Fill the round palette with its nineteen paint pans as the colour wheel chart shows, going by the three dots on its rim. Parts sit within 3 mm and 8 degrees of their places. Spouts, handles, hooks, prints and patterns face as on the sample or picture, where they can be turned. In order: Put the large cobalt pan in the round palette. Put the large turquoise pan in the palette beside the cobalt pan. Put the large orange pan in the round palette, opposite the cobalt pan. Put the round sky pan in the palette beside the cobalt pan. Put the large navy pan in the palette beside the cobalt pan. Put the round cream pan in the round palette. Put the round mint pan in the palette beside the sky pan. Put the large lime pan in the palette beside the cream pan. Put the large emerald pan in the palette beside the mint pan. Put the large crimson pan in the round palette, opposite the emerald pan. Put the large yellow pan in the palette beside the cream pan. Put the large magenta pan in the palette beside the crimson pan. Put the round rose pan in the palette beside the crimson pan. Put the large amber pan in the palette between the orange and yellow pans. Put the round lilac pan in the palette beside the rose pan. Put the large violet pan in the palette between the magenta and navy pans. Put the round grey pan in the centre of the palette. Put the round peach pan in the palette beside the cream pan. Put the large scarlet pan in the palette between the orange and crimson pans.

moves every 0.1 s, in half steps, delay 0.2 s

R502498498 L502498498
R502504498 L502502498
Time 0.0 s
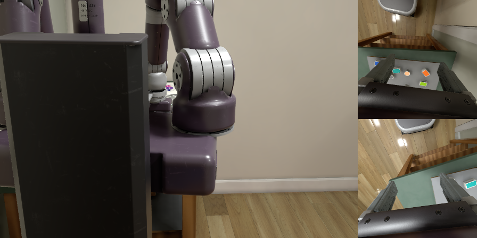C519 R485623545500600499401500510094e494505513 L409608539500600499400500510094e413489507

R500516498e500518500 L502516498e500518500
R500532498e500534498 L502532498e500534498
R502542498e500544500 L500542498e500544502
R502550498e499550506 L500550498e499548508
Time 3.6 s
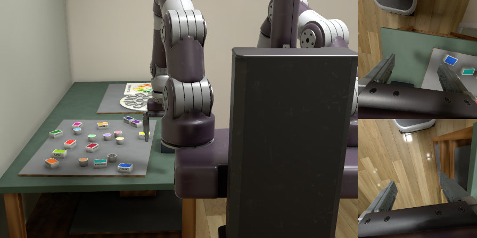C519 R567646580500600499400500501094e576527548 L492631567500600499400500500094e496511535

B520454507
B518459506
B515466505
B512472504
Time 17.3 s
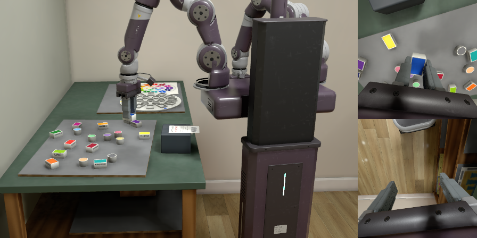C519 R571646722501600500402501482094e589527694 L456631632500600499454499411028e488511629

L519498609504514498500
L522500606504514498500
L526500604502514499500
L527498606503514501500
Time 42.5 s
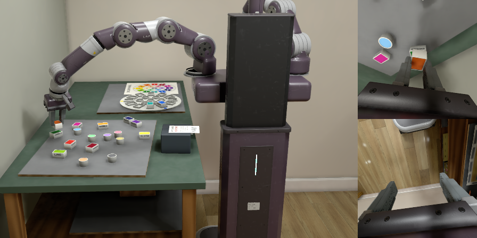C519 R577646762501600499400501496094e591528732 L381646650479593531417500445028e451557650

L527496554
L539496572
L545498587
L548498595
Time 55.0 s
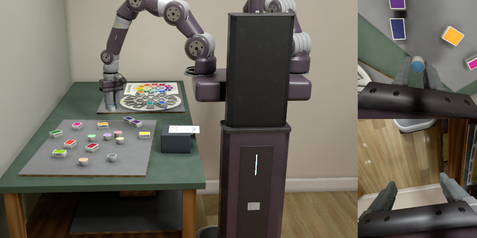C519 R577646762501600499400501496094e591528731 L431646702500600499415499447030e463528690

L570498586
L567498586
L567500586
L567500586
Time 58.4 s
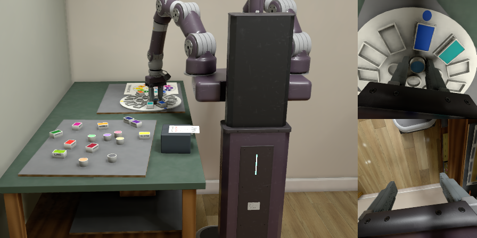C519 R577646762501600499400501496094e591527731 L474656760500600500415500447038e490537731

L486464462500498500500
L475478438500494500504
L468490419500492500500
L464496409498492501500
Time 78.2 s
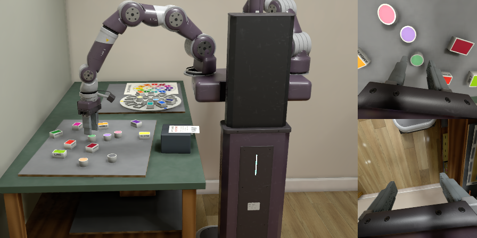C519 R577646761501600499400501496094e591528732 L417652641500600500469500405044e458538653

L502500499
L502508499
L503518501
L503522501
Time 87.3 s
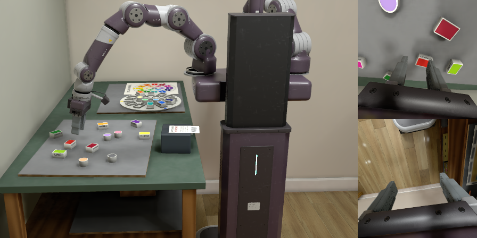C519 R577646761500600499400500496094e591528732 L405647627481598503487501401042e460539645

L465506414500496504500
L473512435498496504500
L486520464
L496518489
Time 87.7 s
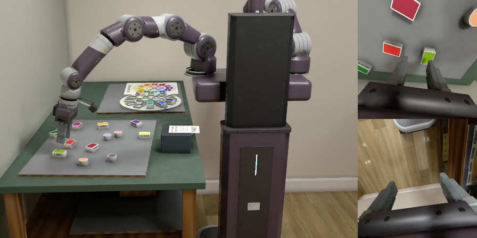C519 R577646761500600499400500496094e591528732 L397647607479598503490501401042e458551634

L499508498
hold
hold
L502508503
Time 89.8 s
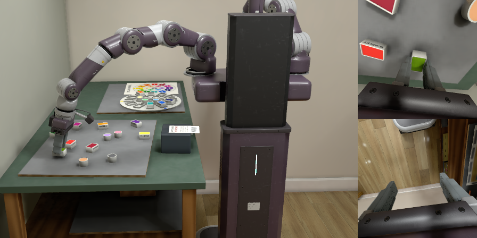C519 R577646761501600500400501496094e591528732 L395654603477597502490500401028e457559632

L530478594502488499500
L534492603502488499500
L535498605502488499500
L534500603502488499500
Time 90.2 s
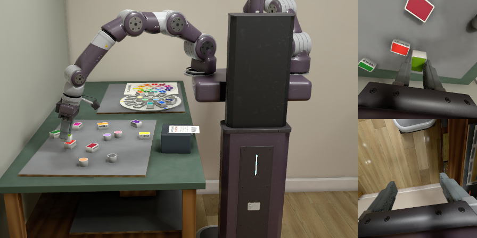C519 R577646761501600500400501496094e591528732 L399646617477597501496500400028e460543640

L534498603502488499500
L534498603502488499500
L534498603502488499500
L534500603502486496500
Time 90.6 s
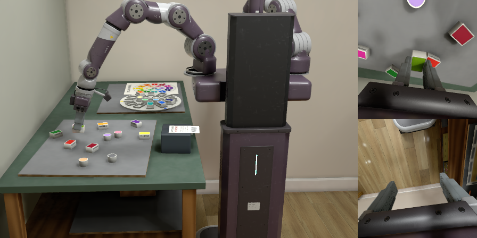C519 R577646761501600500400501496094e591528731 L407645642477597498507500400028e461533657

L535500602501486495500
L535498602501488495500
L537498604503488493500
L535500605504488495500
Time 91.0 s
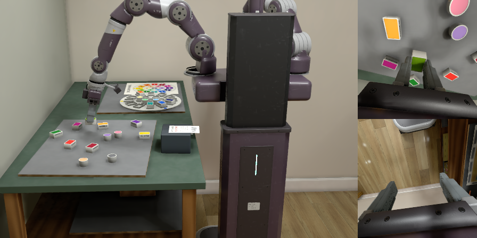C519 R577646762501600499400501496094e591528731 L413646662479598496516499401028e462530667

L535500605502488496500
L534498603502488499500
L534498603501488502500
L534498603502486503500
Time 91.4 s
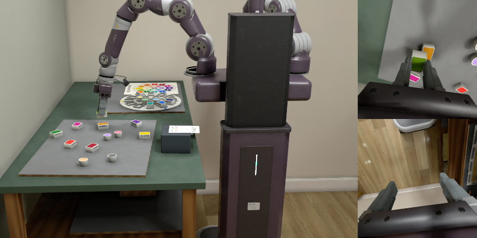C519 R577646762501600499400501496094e591528731 L421646685483598495525499403028e466528682

L533498602500486504500
L533498602500488504500
L534498603500488504500
L534498601501488502500
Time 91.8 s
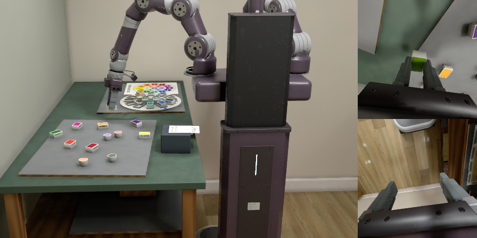C519 R577646762501600499400501496094e591528731 L427645708481598492535499406028e472530696

L533498602501488502500
L533498602503486501500
L533498599502488499500
L533498594502488499500
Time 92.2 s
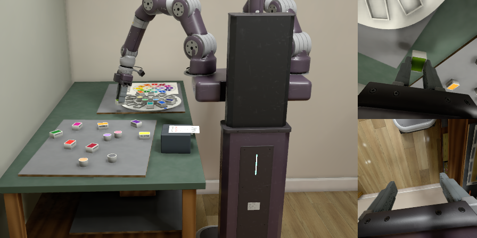C519 R577646762501600499400501496094e591528731 L434645731479597489544499410028e479533710

L529502583502490499500
L522512564502492499500
L513524541
L507524519503498501500
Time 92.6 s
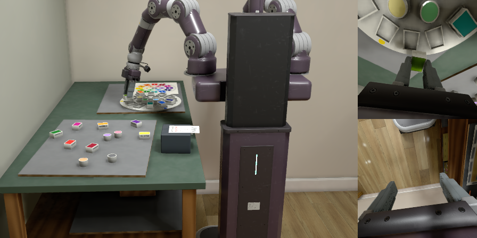C519 R577646762501600499400501496094e591527731 L441646751481597488552499414028e483539721

L503516505
L502508499
hold
hold
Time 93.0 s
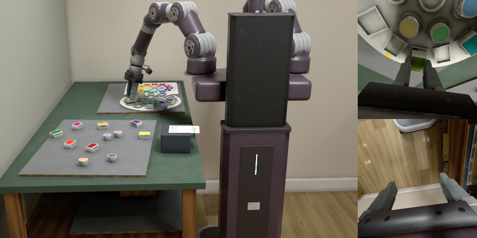C519 R577646762501600499400501496094e591527731 L443651757481597488554500416028e483544725

L502500499
L503504498
L501506497
L500506496
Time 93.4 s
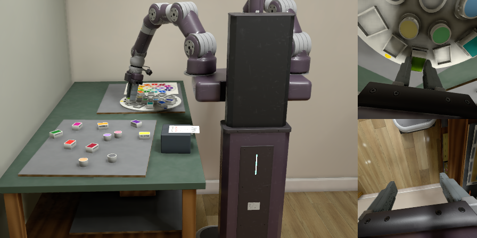C519 R577646762501600499400501496094e591527731 L443652757481597488554500416028e483545726

L501508497
L502512499
L502506499
hold
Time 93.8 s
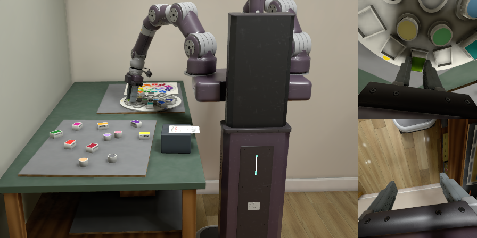C519 R577646762501600499400500496094e591527731 L443655757481597488554500416028e482546726

hold
L502498499
hold
hold
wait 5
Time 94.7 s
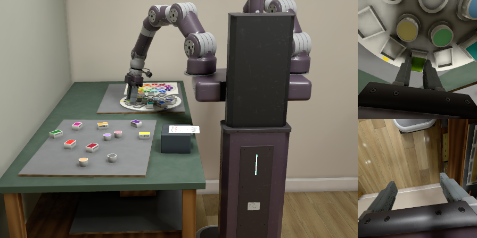C519 R577646762501600499400501496094e591527731 L443655757481597488554500416028e482547726

L502498499500500500510
L502498499500500500508
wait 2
L502492496
L502478496
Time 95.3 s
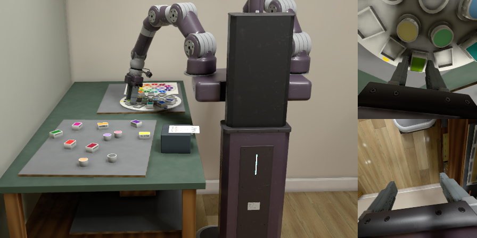C519 R577646762501600499400501496094e591527731 L443655757481597488553500416038e482547726

L498464492
L485464472500498500500
L471470447500496500506
L456482426498494501500
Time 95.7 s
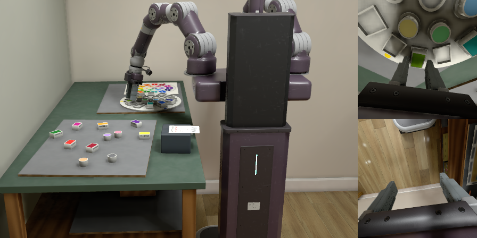C519 R577646762501600499400501496094e591527731 L442651756481597488553500415036e483544725

L448492412498494501500
L446496409500494500500
L446496409500492500500
L447498408498492501500
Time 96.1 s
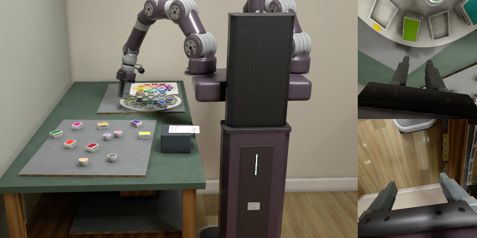C519 R577646762501600499400501496094e591527731 L433647742482597487557500418036e478539716

L447498408498494501500
L447498408498494501500
L447498408498494501500
L446496409498494501500
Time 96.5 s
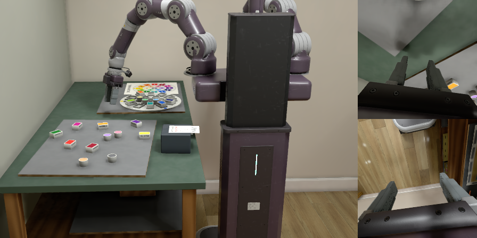C519 R577646762500600499400500496094e591528731 L421647722483598487561500421042e470537705

L447496411499494503500
L447498411498494501500
L445498407498492501500
L445498407498492501500
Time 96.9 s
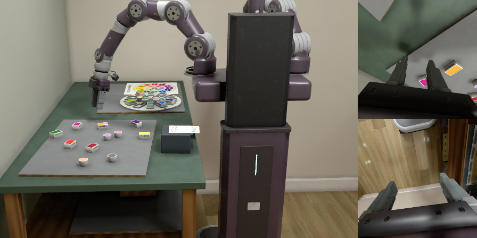C519 R577646762501600499400500496094e591528731 L409647702483598486564500423042e463538694

L445496407498494501500
L446496409499494503500
L446498409499494503500
L448498410498494501500
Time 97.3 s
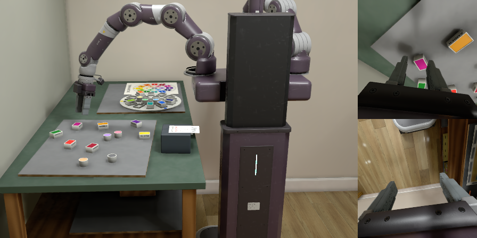C519 R577646762501600499400500496094e591528732 L397647682484598485568500427042e456542683

L448498410498494501500
L450502416498494501500
L458508430498494501500
L475518459
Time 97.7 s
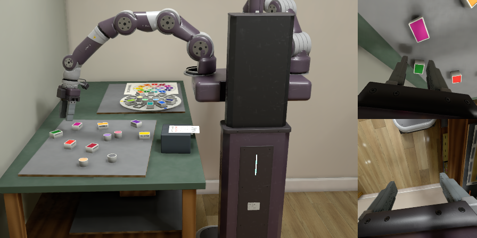C519 R577646762500600499400500496094e591528732 L385647662485598484572500430042e451550672

L490520483
L499512494
L502502499501500502500
hold
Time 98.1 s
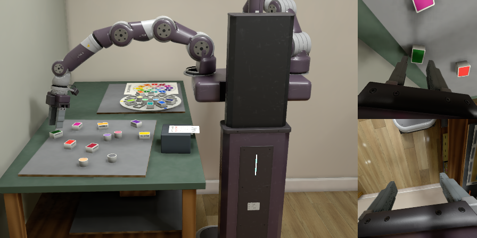C519 R577646761501600499400501496094e591528732 L378650652485597483574499432042e447559666

hold
L502510499500494500500
L503522501500490500500
L501526502
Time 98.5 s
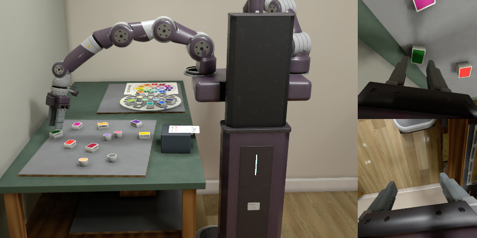C519 R577646762501600499400501496094e591528732 L378651652485597484574500432042e447559666

L502522499
L503514498
L502506499
hold
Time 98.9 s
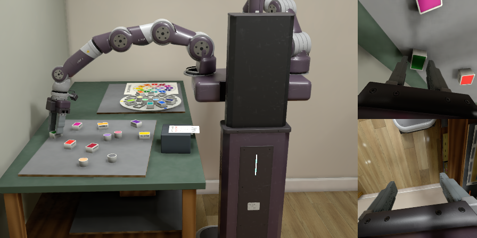C519 R577646762501600499400501496094e591528732 L378656652486597483577500436042e446564666

hold
L502498499500498500482
hold
hold
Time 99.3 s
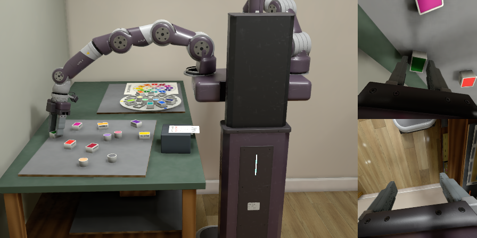C519 R577646762501600499400501496094e591528732 L378657652486597483576500436042e446565667

hold
L504496500500500500495
L504486500
L504470502
L515452514
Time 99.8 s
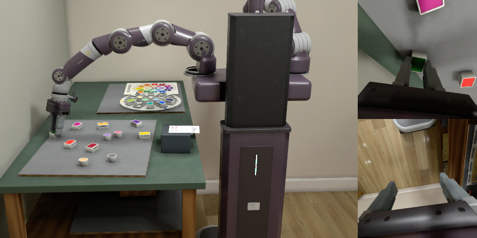C519 R577646762501600499400501496094e591528732 L378657652486597483577500436028e446565667

L531444533500498500500
L547454556500496500500
L560476574502496499500
L564490580502494499500
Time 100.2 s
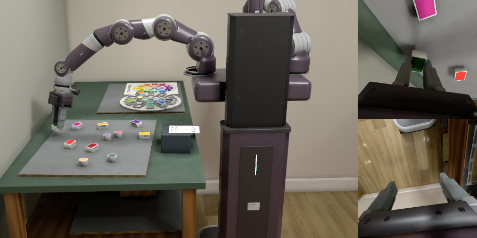C519 R577646761501600499400501496094e591528732 L381649656485597482577500437028e449555669

L567496581
L567500581501496497500
L567500581501494497500
L567500581502494499500
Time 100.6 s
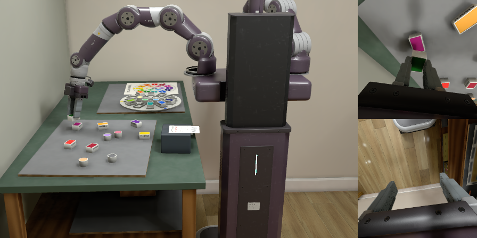C519 R577646762501600499400501496094e591528732 L394646673485597482579501439028e455543678

L567498581502494499500
L567498581502494499500
L567500581502494499500
L567500581502494499500
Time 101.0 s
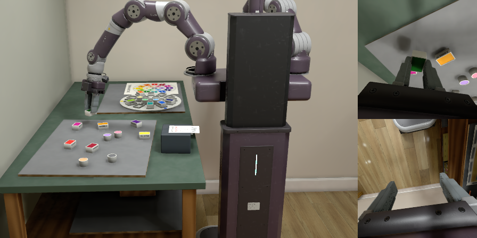C519 R577646762501600499400501496094e591528731 L409646691487597481582500443028e462538689

L568498583
L567498581502496499500
L567498581502494499500
L567498581502494499500
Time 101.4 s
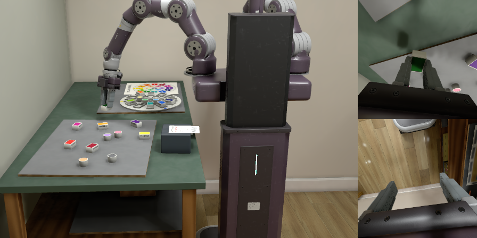C519 R577646762501600499400501496094e591528731 L425646711487597481584500446028e472535702

L569500580502494499500
L567500581502494499500
L566498579502494499500
L561498575502496499500
